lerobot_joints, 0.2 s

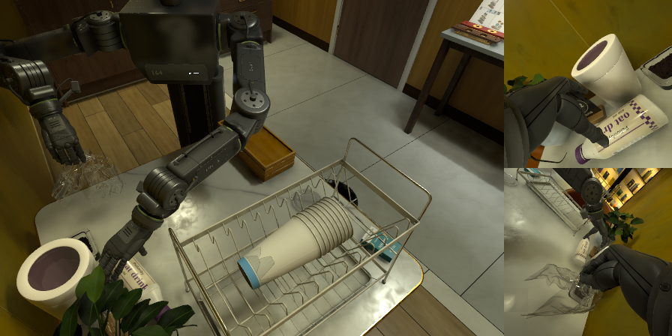R joints 83 61 -73 119 79 -66 22, 493 -170 976, 0 0 -100, 79 61 0, 0, tips 13 37 104, 19 45 106, 3 40 106, -11 39 102, -23 39 92. L joints 75 10 -77 50 77 -37 -6, 709 -24 872, 18 -17 -97, -72 65 -24, 81, tips 12 9 104, 17 -87 105, 3 -88 105, -11 -88 102, -23 -84 88. Torso joints 651. Base. Camera 1036 268 1509, -70 -3 -71, -3 100 0
{"right_j1.pos": 82.9, "right_j2.pos": 60.9, "right_j3.pos": -73.1, "right_j4.pos": 119.0, "right_j5.pos": 78.9, "right_j6.pos": -66.0, "right_j7.pos": 21.6, "right_grip.pos": 0, "right_thumb_x.pos": 13.4, "right_thumb_y.pos": 37.0, "right_thumb_z.pos": 104.4, "right_index_x.pos": 18.7, "right_index_y.pos": 44.9, "right_index_z.pos": 106.3, "right_middle_x.pos": 2.8, "right_middle_y.pos": 39.6, "right_middle_z.pos": 106.1, "right_ring_x.pos": -10.8, "right_ring_y.pos": 38.6, "right_ring_z.pos": 101.8, "right_little_x.pos": -23.2, "right_little_y.pos": 39.5, "right_little_z.pos": 92.0, "left_j1.pos": 75.2, "left_j2.pos": 10.4, "left_j3.pos": -77.2, "left_j4.pos": 50.4, "left_j5.pos": 77.1, "left_j6.pos": -37.2, "left_j7.pos": -5.7, "left_grip.pos": 100, "left_thumb_x.pos": 12.5, "left_thumb_y.pos": 8.9, "left_thumb_z.pos": 103.8, "left_index_x.pos": 17.4, "left_index_y.pos": -87.0, "left_index_z.pos": 104.7, "left_middle_x.pos": 3.3, "left_middle_y.pos": -87.8, "left_middle_z.pos": 105.3, "left_ring_x.pos": -10.6, "left_ring_y.pos": -88.0, "left_ring_z.pos": 101.8, "left_little_x.pos": -22.6, "left_little_y.pos": -83.6, "left_little_z.pos": 88.0, "t1.pos": 650.8, "forward.pos": 0.0, "left.pos": 0.0, "turn_left.pos": 0.0}

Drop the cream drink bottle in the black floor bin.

{"right_j1.pos": 82.9, "right_j2.pos": 60.9, "right_j3.pos": -73.1, "right_j4.pos": 119.1, "right_j5.pos": 78.9, "right_j6.pos": -66.0, "right_j7.pos": 21.6, "right_grip.pos": 0, "right_thumb_x.pos": 20.0, "right_thumb_y.pos": 77.2, "right_thumb_z.pos": 75.4, "right_index_x.pos": 14.6, "right_index_y.pos": 17.8, "right_index_z.pos": 91.7, "right_middle_x.pos": 5.2, "right_middle_y.pos": 26.6, "right_middle_z.pos": 98.4, "right_ring_x.pos": -10.8, "right_ring_y.pos": 39.0, "right_ring_z.pos": 101.7, "right_little_x.pos": -23.3, "right_little_y.pos": 39.4, "right_little_z.pos": 92.0, "left_j1.pos": 72.5, "left_j2.pos": 9.2, "left_j3.pos": -76.6, "left_j4.pos": 47.4, "left_j5.pos": 78.1, "left_j6.pos": -34.9, "left_j7.pos": -9.9, "left_grip.pos": 100, "left_thumb_x.pos": 12.5, "left_thumb_y.pos": 8.9, "left_thumb_z.pos": 103.9, "left_index_x.pos": 17.3, "left_index_y.pos": -87.2, "left_index_z.pos": 104.6, "left_middle_x.pos": 3.4, "left_middle_y.pos": -88.0, "left_middle_z.pos": 105.3, "left_ring_x.pos": -10.6, "left_ring_y.pos": -88.0, "left_ring_z.pos": 101.7, "left_little_x.pos": -23.8, "left_little_y.pos": -86.0, "left_little_z.pos": 86.5, "t1.pos": 650.9, "forward.pos": -0.2, "left.pos": 0.1, "turn_left.pos": 0.0}
